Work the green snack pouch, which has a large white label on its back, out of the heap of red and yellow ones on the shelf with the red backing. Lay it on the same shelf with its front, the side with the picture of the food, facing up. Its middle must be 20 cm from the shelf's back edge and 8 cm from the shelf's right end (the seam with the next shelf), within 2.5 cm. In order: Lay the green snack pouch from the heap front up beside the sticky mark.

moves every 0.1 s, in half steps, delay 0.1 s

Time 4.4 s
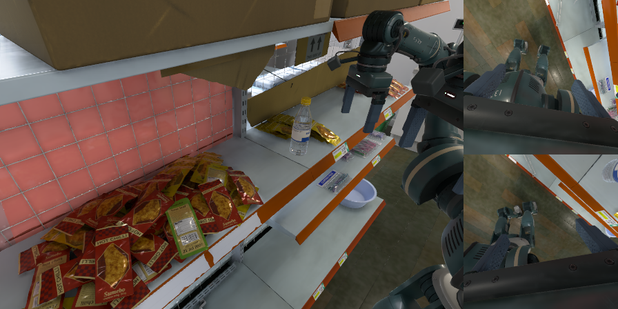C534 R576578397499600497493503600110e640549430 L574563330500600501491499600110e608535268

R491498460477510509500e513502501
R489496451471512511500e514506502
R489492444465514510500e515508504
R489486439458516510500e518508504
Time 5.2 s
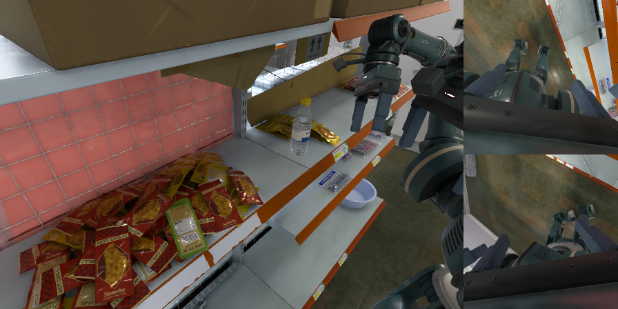C534 R571572374480584449512554584110e646551431 L574563330500600501491499600110e608534268

R481428435431534500500e526516506
R479416446423536496500e527518507
R475408461419540489500e527520507
R472398478413542486500e529522506
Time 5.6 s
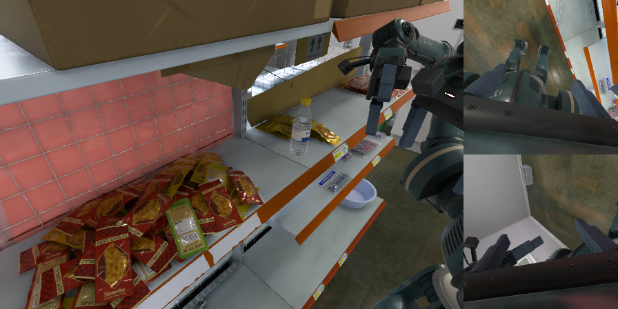C534 R567557361464550421530586541110e651554431 L574563330500600501491499600110e608535268

R470394499411542482500e529524506
R466396524408542478500e529524506
R462404550403542471500e527524507
R461420572400542466500e527526507
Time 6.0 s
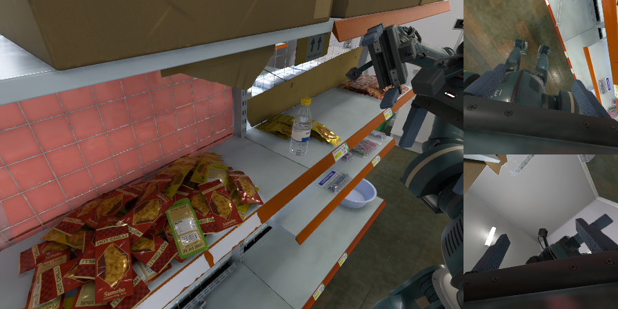C534 R560535363442502419546584470110e657558432 L574563330500600501491499600110e608535268

R462440594397540463500e527528507
R462464611396540458500
R462492623397538456500
R470524627397538453500
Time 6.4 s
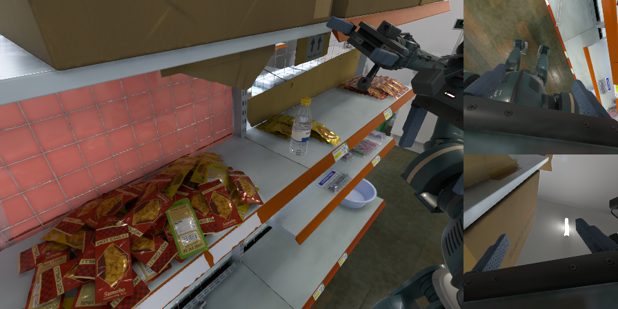C534 R552524383418472450544524414110e663564434 L574563330500600501491499600110e608534268

R476556625396536451500e523532505
R487584620393536446500e522534506
R491618615392536442500e519532506
R508634590396534441500e521530502
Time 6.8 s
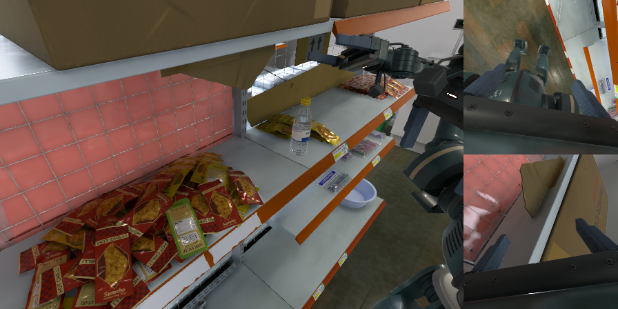C534 R548537408401485492515444419110e668571435 L574563329500600501491499600110e608535268

R526644560403532444500e520532503
R535638539404530448500e518528502
R537622525400530456500e517522500
R538604512400530463500e513520498
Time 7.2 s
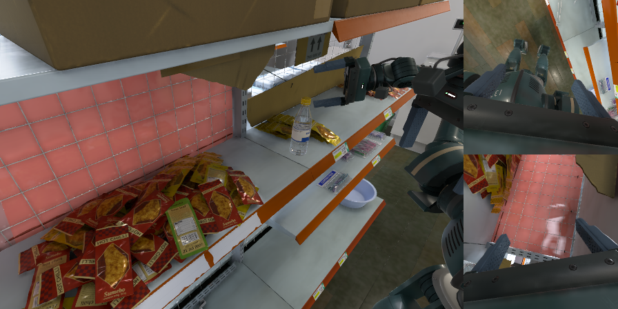C534 R553566420404526511473406478110e673578436 L574563330500600501491499600110e608535268

R542592500404530465500e516522498
R545582490412530467500e512522499
R544576483420530467500e508520501
R544568476427528466500e506518501
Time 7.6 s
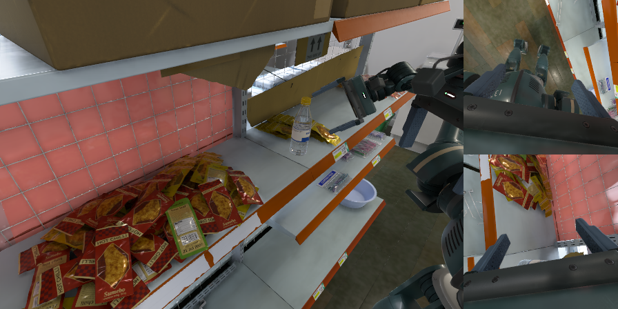C534 R562585420416553503454425547110e676583436 L574563330500600501491499600110e608535268

R543558474435526468500e507516500
R542550473443524469500e507516500
R539540472450522472500e507514500
R536534474457518474500e503514500
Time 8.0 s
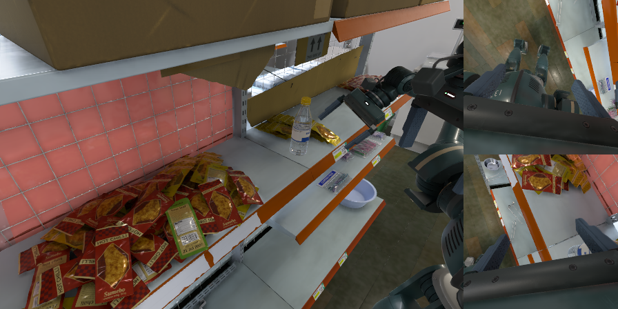C534 R571597414429570489454465582110e678587436 L574563330500600501491499600110e608535268

R531526478464516477500e503510500
R525520480472512481500e501510502
R522516482478510484500e501508502
R515512487483506487500
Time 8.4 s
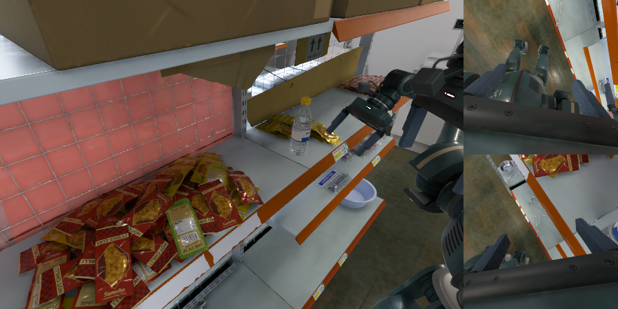C534 R577602409439576478460494592110e679589436 L574563330500600501491499600110e608535268

R510506493490504493500
R505502497
hold
hold
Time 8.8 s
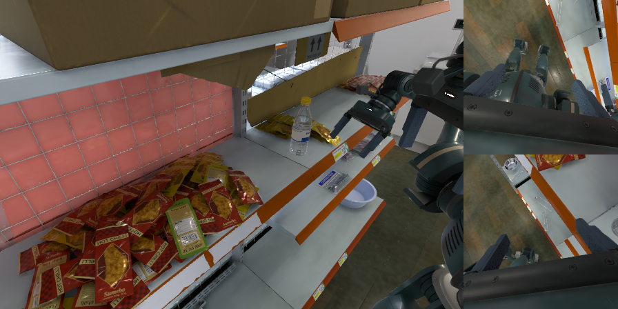C534 R579603408442577475463502593110e679590435 L574563330500600501491499600110e608535268

hold
Re491514511
Re474536529
Re462552540
R498502501499500498500e456550539
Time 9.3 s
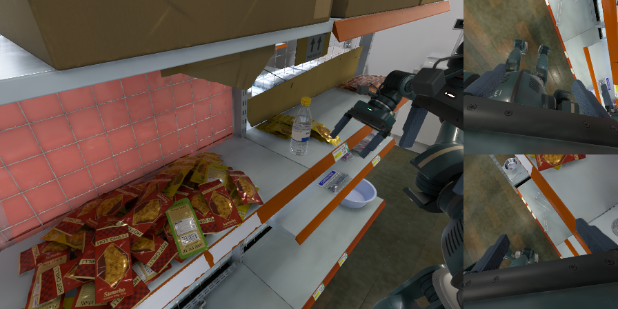C534 R579603408442577475463501593110e677593438 L574563330500600501491499600110e608535268

Re454548535
Re454548533
Re453546527
Re451544525
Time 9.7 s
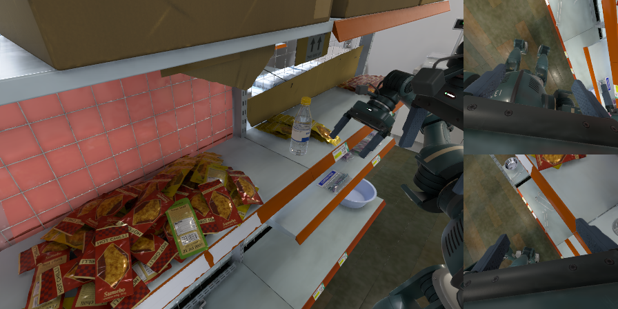C534 R579603408442577475463502593110e668604445 L574563330500600501491499600110e608534268

Re451536521
R499498498e452534519
Re453532517
Re453530514
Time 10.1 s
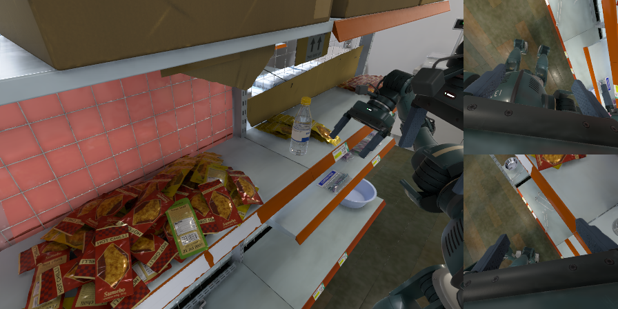C534 R579603408442578475463502593110e658612450 L574563330500600501491499600110e608535268

Re454528511
Re457524509
Re460520506
Re462520505
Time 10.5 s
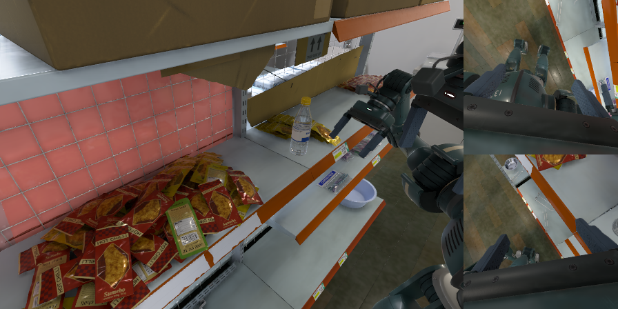C534 R579603408442577475463502593110e648618452 L574563330500600501491499600110e608535268

Re464518504
R500500500500500500460e465516503
R480510485507500500460e462494505
R443522462519500499460e450460513
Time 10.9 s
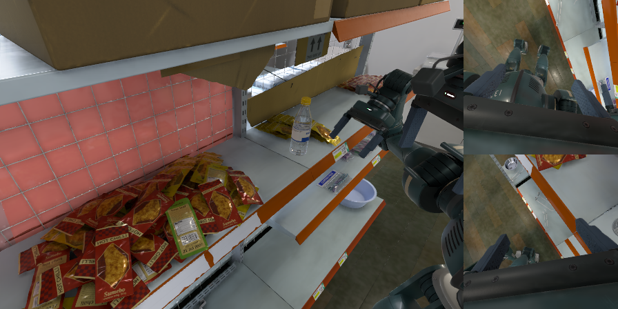C534 R579603408442577475463502593110e641622453 L574563330500600501491499600110e608535268

R419532445525498497460
R413534440528498497460
R413532440528498497460
R413532440528498497460
